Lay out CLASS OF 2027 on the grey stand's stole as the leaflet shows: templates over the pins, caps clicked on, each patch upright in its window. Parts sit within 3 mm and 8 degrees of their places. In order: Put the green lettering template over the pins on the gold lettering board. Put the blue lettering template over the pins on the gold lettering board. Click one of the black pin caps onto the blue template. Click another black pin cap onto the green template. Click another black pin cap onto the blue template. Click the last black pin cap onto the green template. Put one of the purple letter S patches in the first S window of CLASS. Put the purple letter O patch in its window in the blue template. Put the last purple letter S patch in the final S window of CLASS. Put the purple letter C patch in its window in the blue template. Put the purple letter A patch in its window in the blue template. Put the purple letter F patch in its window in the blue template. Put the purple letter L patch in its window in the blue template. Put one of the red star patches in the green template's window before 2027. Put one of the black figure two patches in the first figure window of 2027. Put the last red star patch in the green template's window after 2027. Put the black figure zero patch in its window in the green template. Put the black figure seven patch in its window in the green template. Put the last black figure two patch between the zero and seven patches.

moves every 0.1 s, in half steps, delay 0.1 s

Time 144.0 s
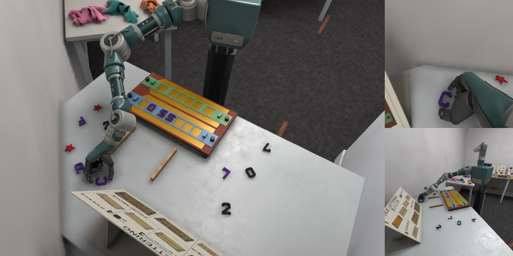C553 R434731359513579440403500478033t516514624i515581625m507544572r491539562l479541556e437674473

Rt498497500r500500502l500500502
Rt497498500m500500501
Rt498503500i500497500r500501502l500499502
Rt499507500i500493500m500500497r499501499l501499499
Rr500500498l500500498
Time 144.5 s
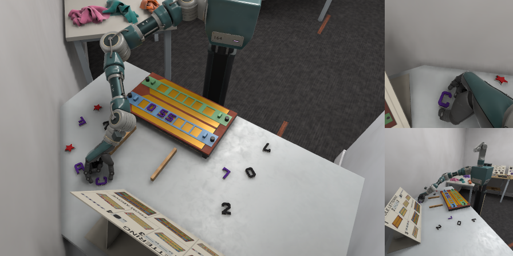C553 R435731359514579440403500478031t516515624i515578625m507544573r490540565l479540559e437674473

R502490501t499505500m500500497r500500497
R502480501t499501500m500500497l500500498
R502472501t499496500i500503500m500500498r500501499
R502474501500500500500m500500501r500501501l501499500
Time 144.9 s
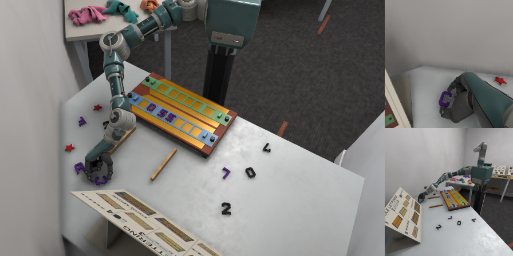C553 R434728359514579440403500478027t515518625i515576625m507544569r490540562l478540556e436673473

R503478500510500503500m500500503r500500502l501499502
R503484497523500506500t500498500i500502500m500500505r500500504l500499504
R504488493538500508500r500500502l500500502e526472449
R504492495531500507500r500500502l500500502
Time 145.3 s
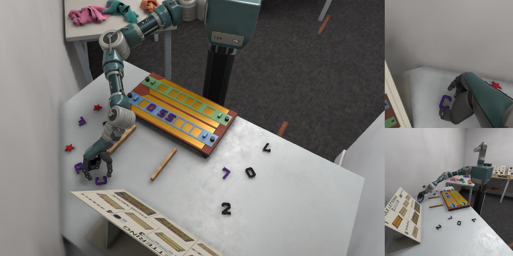C553 R434725358511588453402500478031t515515624i515579625m507544574r490540565l479539559e439669468

hold
hold
hold
hold
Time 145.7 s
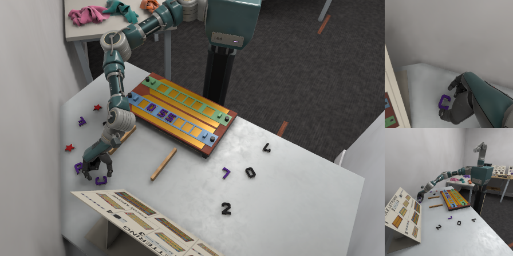C553 R434724359510590459403500478032t515515624i515579625m507544574r490540566l479539560e440668466

R503488500510500503500
R503474497523500506500
R506454492541500510500
R505450491554500513500
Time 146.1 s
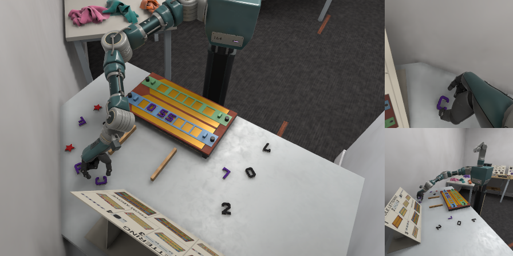C553 R434720358506596474403500478032t515515624i515579625m507544574r490540566l479539560e444664459

R507478488548500511500
R508514491532500508500
R504528498516500505500
R500524503
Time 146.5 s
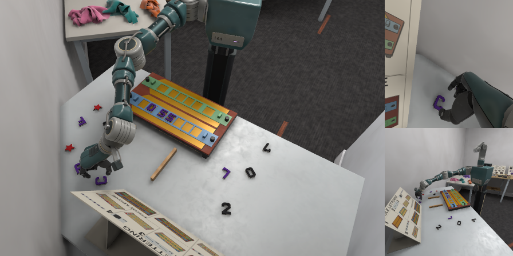C553 R435720357501600500403500477032t515515624i515579625m507544574r490540566l479539560e458662447

R502512504
R503502503
hold
hold
hold
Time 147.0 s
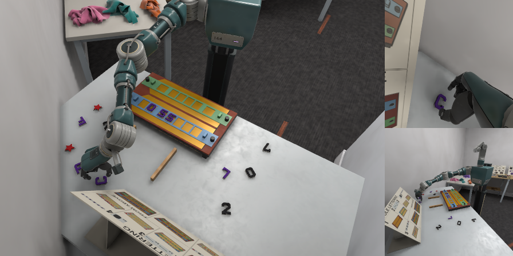C553 R435722357500600500403500477032t515515624i515579625m507544574r490540566l479539560e459663447

hold
R503498505
hold
hold
hold
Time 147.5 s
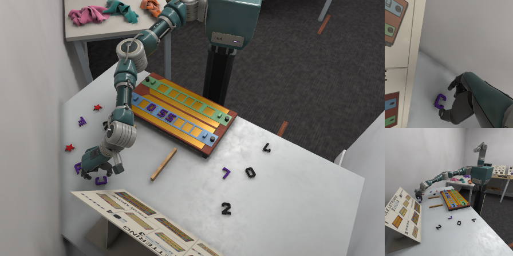C553 R435722357500600500403500477032t515515624i515579625m507544574r490540566l479539560e458663447

R502510504
R503522503
R503530503
R503528503
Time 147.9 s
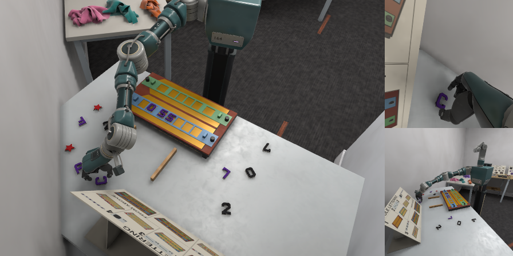C553 R435726357500600500403500477032t515515624i515579625m507544574r490540566l479539560e459665447

R503520503
R503514503
hold
hold
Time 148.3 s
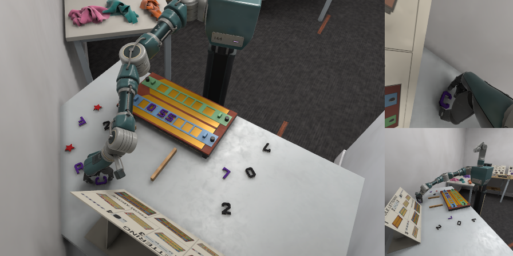C553 R435730357500600500403500477032t515515624i515579625m507544574r490540566l479539560e460667446

hold
Rt500506500i500495500
Rt500511500i500489500
Rt500504500i500496500l500500499
hold
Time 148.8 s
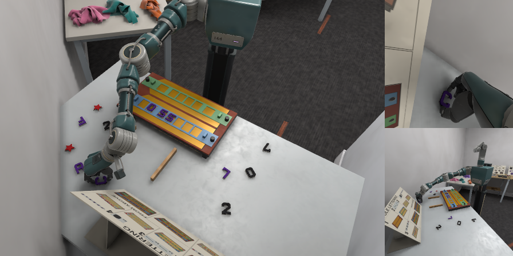C553 R435730357500600500403500477025t515519625i515574626m507544574r490540566l479539560e460666446

Rt500504499i500495499r500500499
Rt501509498i501490498m500500497r500500497l500501498
Rt501512498i501488498l501500497
Rm500500497r500500497l501501497
Rm500500497r500500497
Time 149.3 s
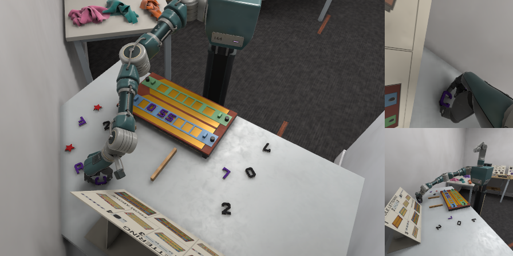C553 R435730357500600500403500477023t515521624i515573625m507544571r491540563l479539557e460666446

Rm500500497l500500498
Rm500500497r499500497l500500498
hold
Ri502489498m500500497r500501497l500501498
R503494503
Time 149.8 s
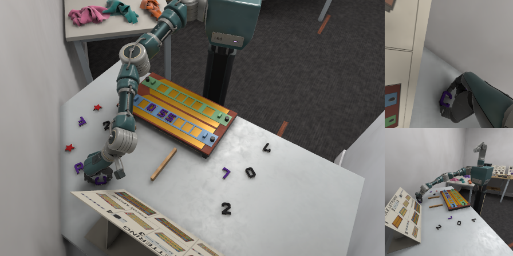C553 R435730357500600500403500477023t515521624i515573625m507544567r490540559l479540554e460666446

R503484503m500500497r500501498l500501498
R505472504
R505464507
R521460515500498500500m500501499r500501499l500501499e481478505
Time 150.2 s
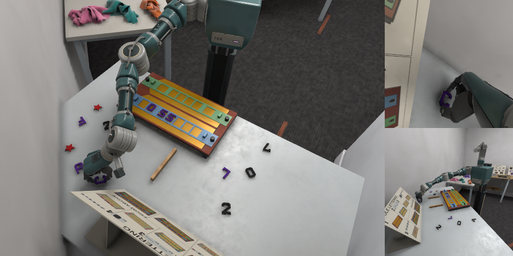C553 R435726357500600500403500477023t515521624i516573625m507544564r490541557l478541552e459664447

R547458531500494500500
R571466545500486500500
R584476555500478500500
R590484558503474500500
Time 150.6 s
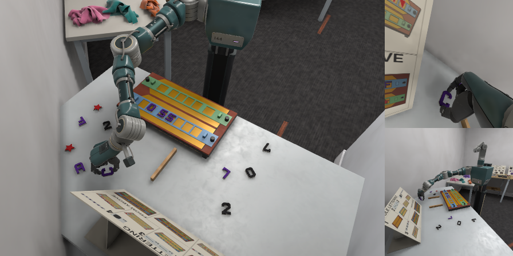C553 R446719364500600499404500470023t515521624i516573625m507545563r490542556l478542551e449661455

R593490557503472500500
R594492556501472498500e478494521
R593490557501472498500
R593488557501472498500
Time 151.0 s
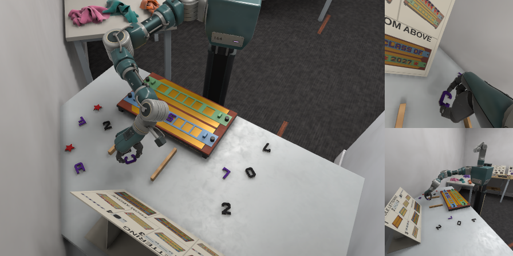C553 R465716376500600500412500452023t515521624i516573625m507545563r490542556l478542551e443660460

R593490557501472498500
R591492556501472498500
R592490555500472500500
R594490556500472500500e506496492
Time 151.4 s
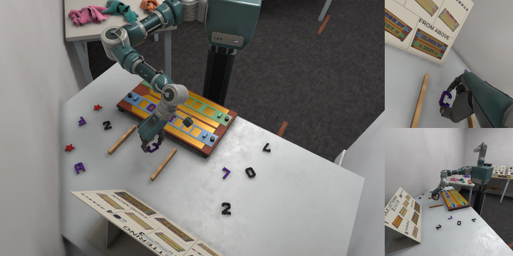C553 R484714388500600500424500435023t515521624i516573625m507545563r490542556l478542551e442661461

R593490557503472500500
R593490557503472500500
R593492557501472498500
R589494555500476500500
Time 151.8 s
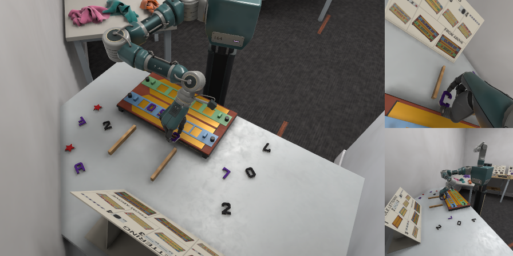C553 R501712398500600500437500422023t515521624i516573625m507545563r490542556l478542551e444661459

R584500553500482500500e532504470
R567510542500490500500
R541520526
R518520512
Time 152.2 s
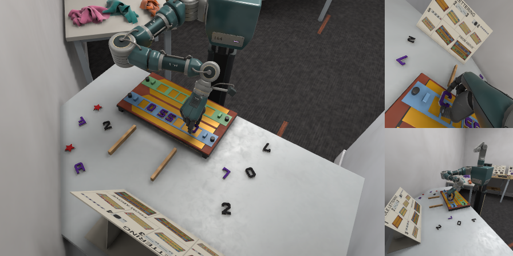C553 R519713409500600499449499414023t515521624i516572625m507545563r490542556l478542551e452663452

R506512505501500498500
hold
hold
hold
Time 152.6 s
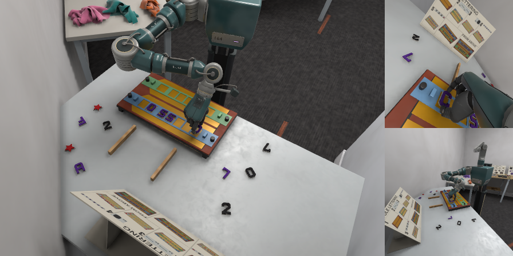C553 R520716410500600500449500414023t515521624i516572625m507545563r490542556l478542551e452664452

hold
hold
hold
R503500500
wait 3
R499508504
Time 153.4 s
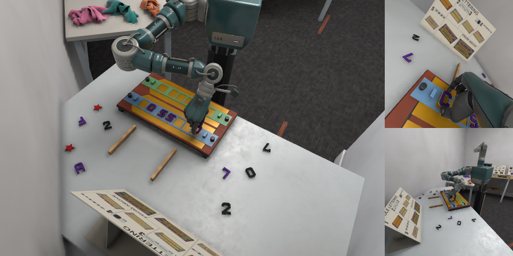C553 R520716410501600500449500414023t515521624i516572625m507545563r490542556l478542551e452664452

R498516506500502503500
R498520506
R502516504
R503510503
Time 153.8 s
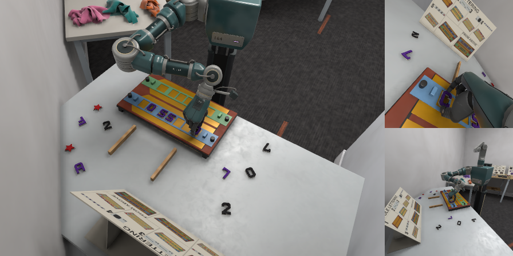C553 R519719410499600500448500415023t515521624i516572625m507545563r490542556l478542551e452666452

hold
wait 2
Rt501506499i500494499
Rt501500500i500499500
Rt500499500i500501500
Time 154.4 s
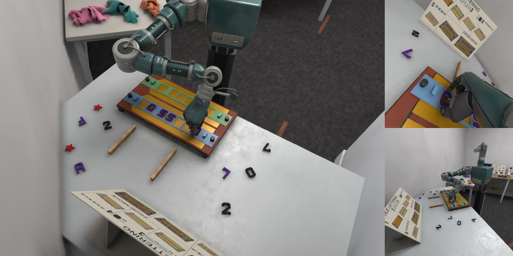C553 R519720410499600500448500415024t515520624i515573625m507545563r490542556l478542551e453667452

Rt500499500i501502500
Rt499498500i500502500
Rt500497500i500503500
Rt500495500i500504500m500499504r500499504l501498502
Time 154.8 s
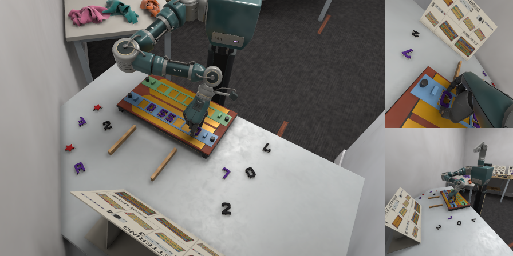C553 R519720410499600500448500415027t515518625i516575625m507545563r490542556l478542551e453667452

Rt500497500i500503500m500498507l500499503
Rm500499507r500497504l501498506
Rm500500506r500499505l500499504
hold
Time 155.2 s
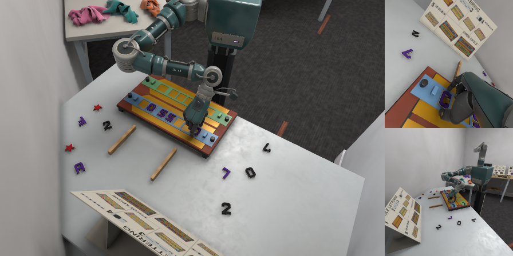C553 R519720410499600500448500415031t515515625i516579625m507543570r490540561l479540556e453667452

Rm500500503r500501503l500500502
Ri499501500r500500502
Rl500500502
Rr500500501
R502494501
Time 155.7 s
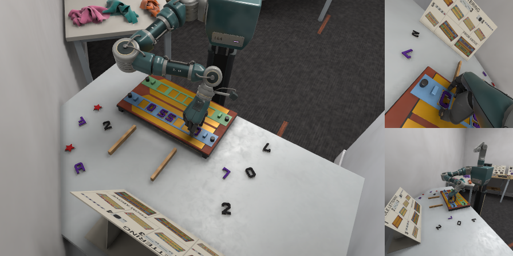C553 R519720410499600500448500415032t515514625i515579625m507543574r490540565l478540559e453667452

R502484501l501499501
R497476500
R490472497
R466476488500496500500
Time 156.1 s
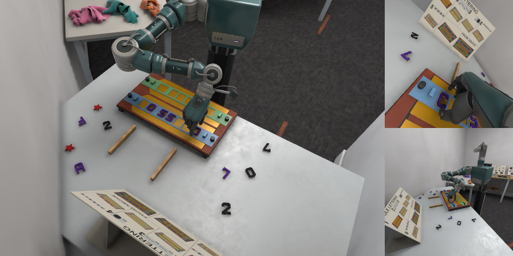C553 R518715410499600500448500415032t515514625i515579625m507543574r490540566l479539560e451665453

R438484475502490501500e446472544
R413492468503482503500e433470564
R401498463502472504500e428476578
R398502461501464506500e436482582
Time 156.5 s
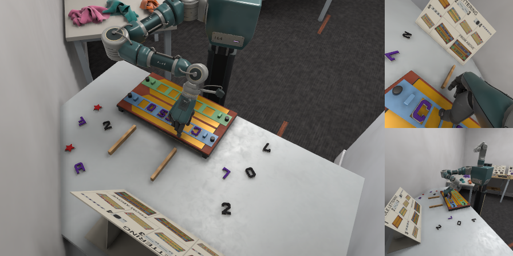C553 R501714403498600502459501409032t515514625i515579625m507543574r490540566l479539560e439659465

R398504461501462506500e447484578
R401502460501462506500e459486570
R399504462499462507500e467490563
R398504461499462507500e474486551
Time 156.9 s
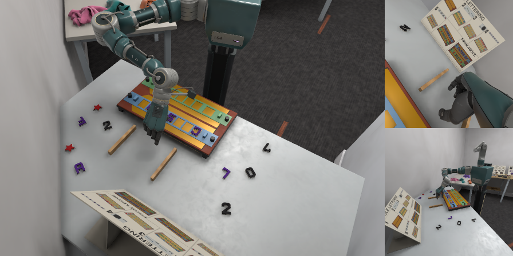C553 R478714395493600502487501401032t515514625i515579625m507543574r490540566l479539560e429656480

R398504461499462507500
R398502461499462507500
R398502463498462506500
R398504463498462506500
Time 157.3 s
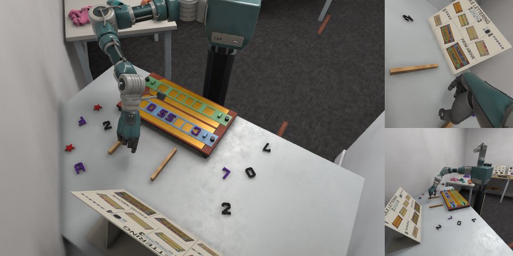C553 R456716386488599499515501401032t515514625i515579625m507543574r490540566l479539560e426654486

R398504463496462507500
R399504462496460507500
R399502462496460507500
R401506463496466507500
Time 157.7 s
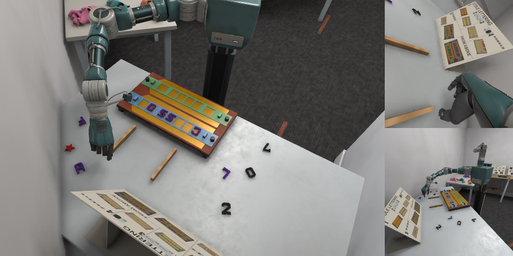C553 R433717377485599494542500409032t515514625i515579625m507543574r490540566l479539560e428657483

R405510464498476506500
R426518473497486503500
R457526486
R481522498500498503500
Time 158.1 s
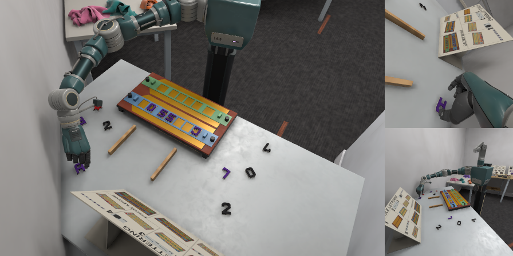C553 R417721371485598490552500415032t515514625i515579625m507543574r490540566l479539560e434662472

R496510502
R502500501499500502500
hold
hold
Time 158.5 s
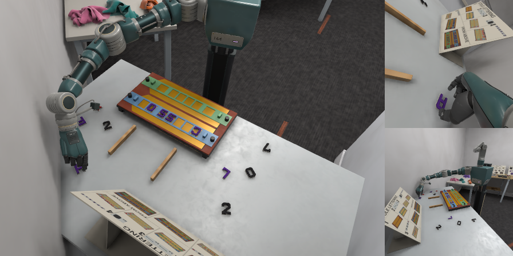C553 R416723371484598490553500415032t515514625i515579625m507543574r490540566l479539560e435663471

hold
hold
R503494503
hold
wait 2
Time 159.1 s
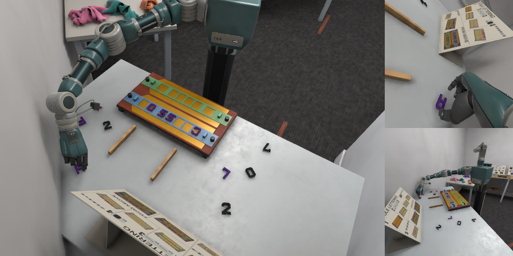C553 R416722371484598490553500415032t515514625i515579625m507543574r490540566l479539560e435662471

R502508504
R500516503
R499520502
R499520502e511506486
R500522503
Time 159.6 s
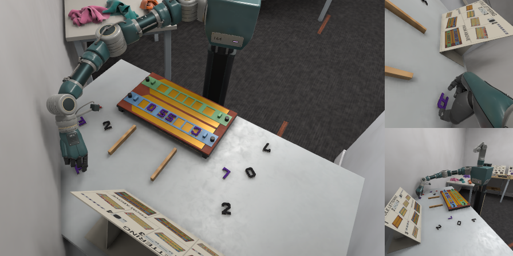C553 R415726371484598490553500415032t515514625i515579625m507543574r490540566l479539560e436664470

R503518503
R505514504
R503506503
hold
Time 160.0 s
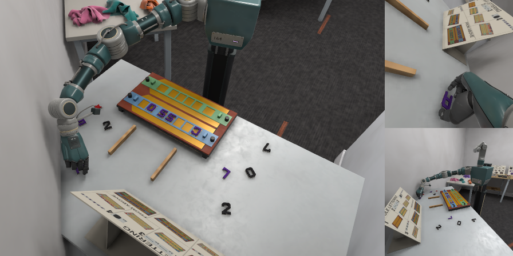C553 R415730371484598490553500415032t515514625i515579625m507543574r490540566l479539560e437665469

hold
Rt500503500i500497500
Rt500509500i500491500
Rt500502500i501498500
